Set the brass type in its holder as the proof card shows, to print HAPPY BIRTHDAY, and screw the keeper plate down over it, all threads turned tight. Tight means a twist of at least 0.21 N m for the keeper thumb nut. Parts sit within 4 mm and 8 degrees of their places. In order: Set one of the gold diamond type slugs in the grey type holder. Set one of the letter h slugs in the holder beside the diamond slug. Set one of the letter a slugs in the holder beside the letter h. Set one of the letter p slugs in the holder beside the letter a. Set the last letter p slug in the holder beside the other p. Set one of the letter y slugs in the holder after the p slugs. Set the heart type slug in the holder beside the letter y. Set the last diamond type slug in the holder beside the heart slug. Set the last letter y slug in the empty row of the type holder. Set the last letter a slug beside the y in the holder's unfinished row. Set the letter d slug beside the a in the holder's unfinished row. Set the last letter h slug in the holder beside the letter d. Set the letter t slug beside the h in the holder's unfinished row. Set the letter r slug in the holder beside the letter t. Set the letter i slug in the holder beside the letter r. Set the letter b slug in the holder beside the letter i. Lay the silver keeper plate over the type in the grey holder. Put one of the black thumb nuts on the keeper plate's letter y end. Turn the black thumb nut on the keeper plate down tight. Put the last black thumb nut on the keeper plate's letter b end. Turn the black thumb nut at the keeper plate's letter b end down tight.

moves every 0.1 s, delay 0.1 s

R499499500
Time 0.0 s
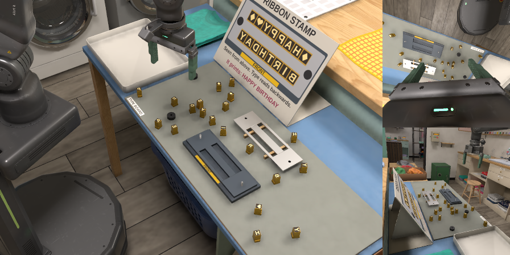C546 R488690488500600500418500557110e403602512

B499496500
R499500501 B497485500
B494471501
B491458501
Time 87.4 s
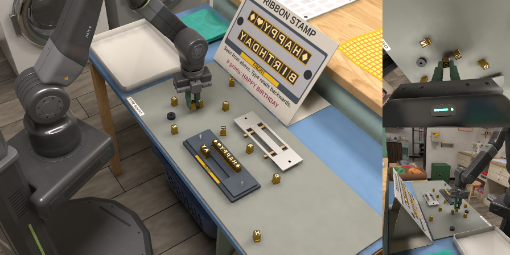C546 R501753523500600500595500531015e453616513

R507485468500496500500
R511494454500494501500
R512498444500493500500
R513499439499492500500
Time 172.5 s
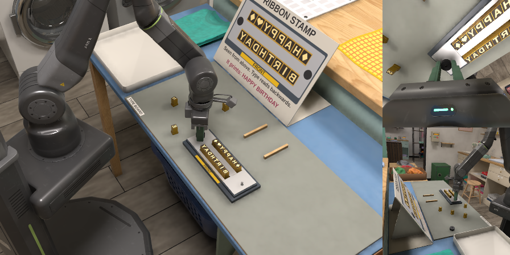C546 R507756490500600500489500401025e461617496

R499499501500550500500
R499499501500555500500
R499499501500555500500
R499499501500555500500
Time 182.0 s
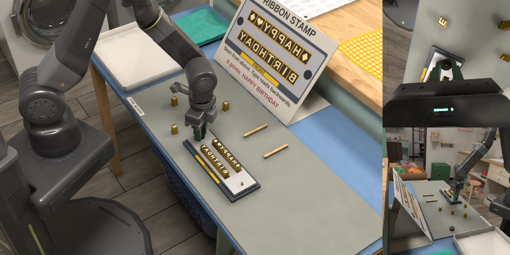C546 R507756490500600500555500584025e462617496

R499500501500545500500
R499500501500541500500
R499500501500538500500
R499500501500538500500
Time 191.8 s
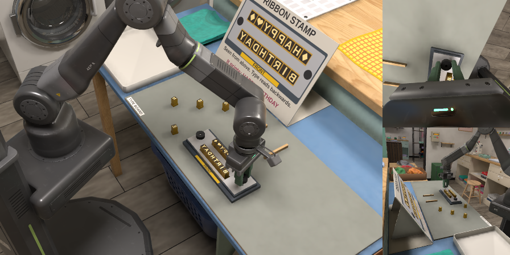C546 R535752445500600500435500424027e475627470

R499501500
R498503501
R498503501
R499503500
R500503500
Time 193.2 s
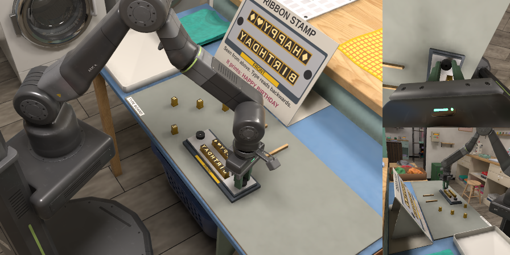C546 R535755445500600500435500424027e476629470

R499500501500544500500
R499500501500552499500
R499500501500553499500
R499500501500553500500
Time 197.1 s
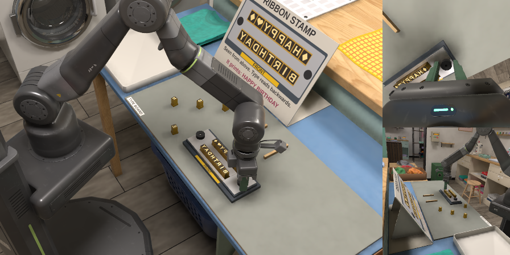C546 R535755445500600500506500400035e476629470

R500499500500451500500
R500499500500446500500
R499499500500445500500
R499499500500445500500
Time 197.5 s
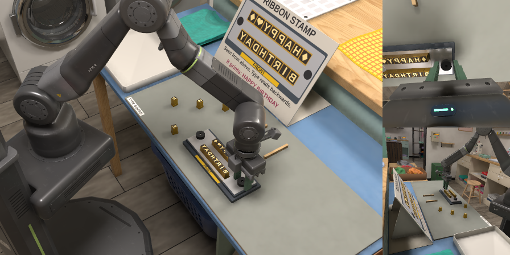C546 R535755445500600500564500423035e477629470

R499499500500445500500
R499500500500445500500
R499500501500445500500
R499499501500445500500
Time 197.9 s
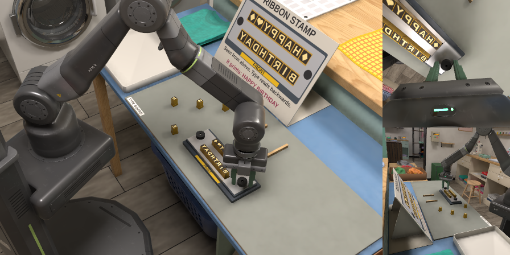C546 R535756445500600500600500495035e477629470

R499499500500445500500
R499499500500446500500
R499499500500446500500
R500499500500445500500
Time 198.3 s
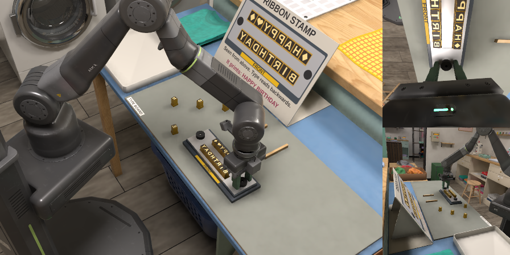C546 R535756445500600500572500569035e476629470

R500499500500445500500
R499500500500445500500
R499500500500445500500
R499499500500445500500
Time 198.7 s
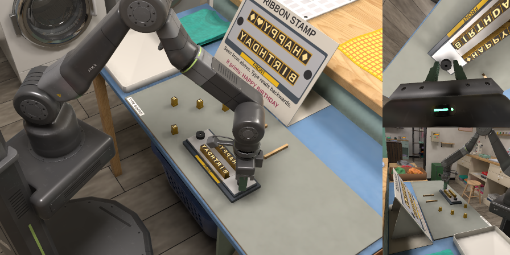C546 R535756445500600500498500600035e476629470

R499499501500445500500
R499499501500445500500
R499499500500445500500
R499499500500446500500
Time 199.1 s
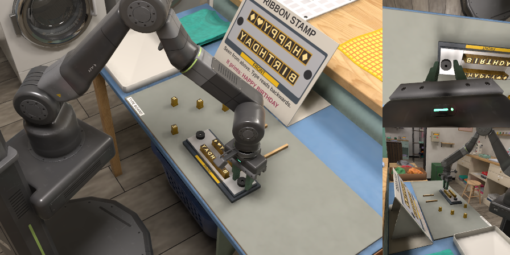C546 R535756445500600500425500566035e477629470

R499500500500446500500
R499500500500445500500
R499499500500445500500
R499499501500445499500
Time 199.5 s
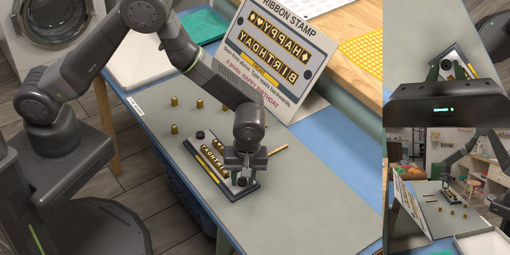C546 R535756445500600500400500491035e477629470

R499499501500445499500
R499499500500445500500
R500499500500458500500
R499500500500480500500
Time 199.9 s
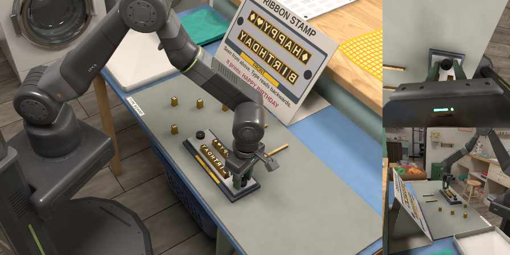C546 R535755445500600500439500421035e477629470

hold
R499499500500499500500
R499499500500500500465
hold
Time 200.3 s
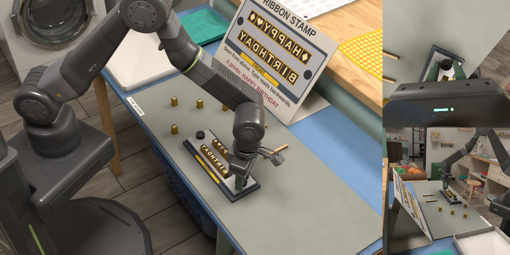C546 R535756445500600500455500411035e477629470

hold
hold
hold
hold
R499499500500512500500
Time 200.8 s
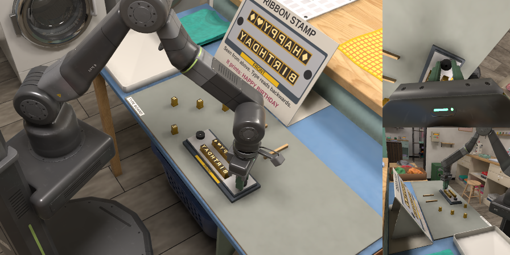C546 R535756445500600500455500411026e477629470

R499499500500534500500
R499499500500549499500
R499499500499554500500
R499499500500555500500
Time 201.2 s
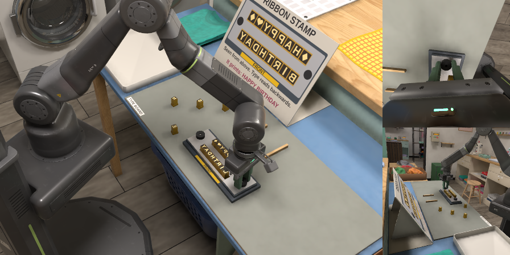C546 R535756445500600500422500438026e477629470

R499499500500555500500
R499499500500555500500
R499499500500555500500
R499499500500555500500
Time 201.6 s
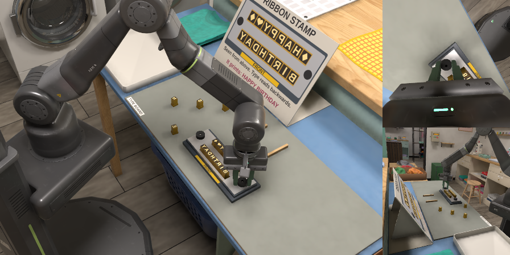C546 R535756445500600500401500515026e477629470

R499499500500555500500
R499499500500555500500
R499499500500555500500
R499499500500555500500
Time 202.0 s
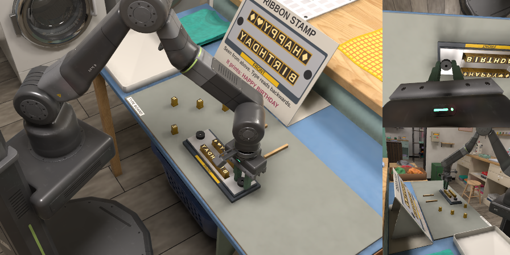C546 R535756445500600500444500583026e477629470

R499499500500555500500
R499499500500555500500
R499499501500555500500
R499499501500555500500
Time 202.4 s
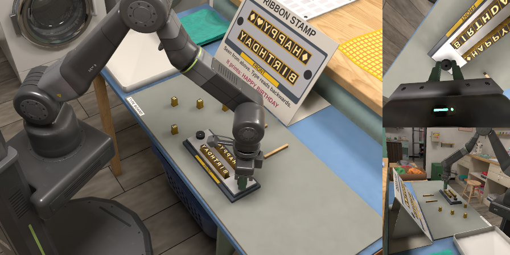C546 R535756445500600500523500597026e477629470

R499499501500555500500
R499499501500555500500
R499499501500555500500
R499499501500554500500
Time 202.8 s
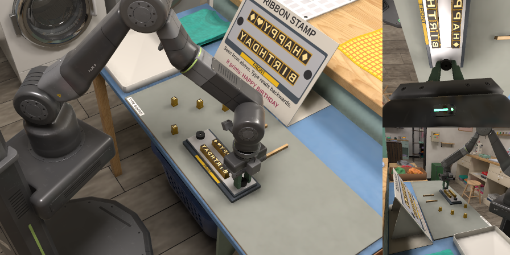C546 R535756445500600500587500549026e477629470

R499499501500554500500
R499499501500555500500
R499499501500555500500
R499499501500555500500
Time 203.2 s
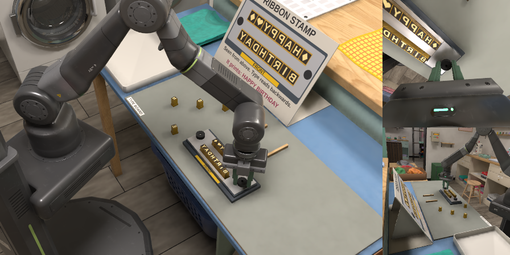C546 R535756445500600500595500470026e477629470

R499499501500555500500
R499499501500555500500
R499499501500555500500
R499499501500543500500
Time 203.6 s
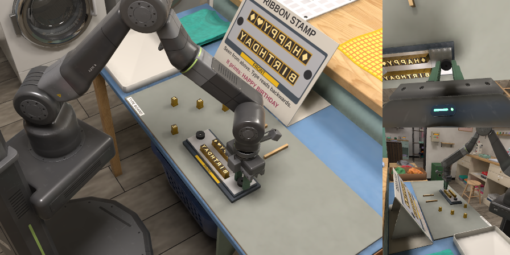C546 R535756445500600500543500410026e477629470

R499499501500521500500
hold
hold
R500499501500500500510
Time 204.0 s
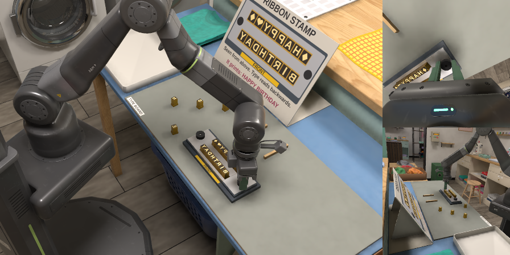C546 R535756445500600500505500400026e477629470

R500499501500500500509
hold
hold
R499499500500496500500
R498499500500477500500
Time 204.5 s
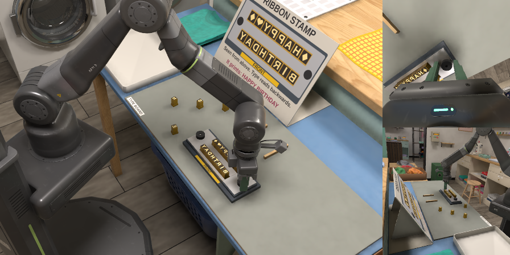C546 R535756445500600500505500400036e477629470

R499499500500457500500
R499500500500448500500
R499500500501447500500
R499499500501446500500
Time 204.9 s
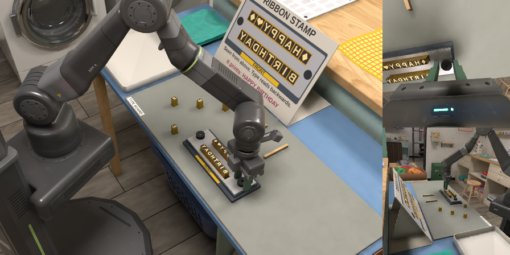C546 R535756445500600499555500416035e477629470

R500499500500446500500
R499499500500447500500
R499499500500447500500
R499499500500446500500
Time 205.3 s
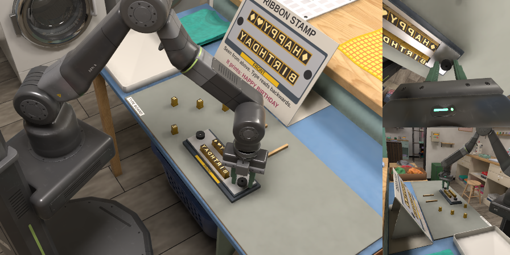C546 R535756445500600500598500481035e477629470

R499499501500446500500
R499500501500446500500
R499500500500446500500
R499499500500446500500
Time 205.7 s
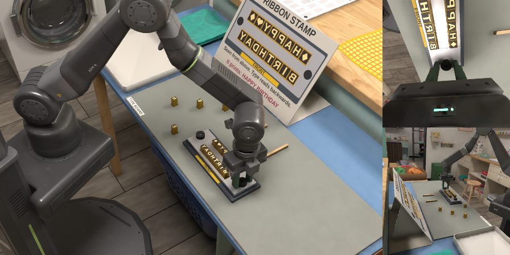C546 R535756445500600500581500558035e477629470

R500499500500447500500
R500499500500447500500
R499499500500446500500
R499499500500446500500
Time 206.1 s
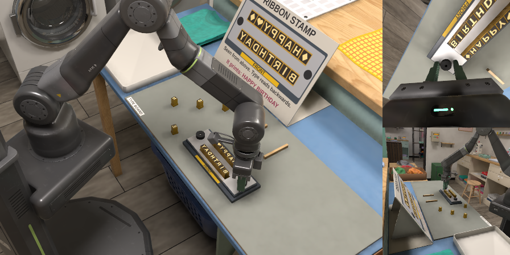C546 R535756445500600500515500599035e477629470

R499499500500447500500
R499500500500447500500
R499500501500446500500
R499499501500446500500
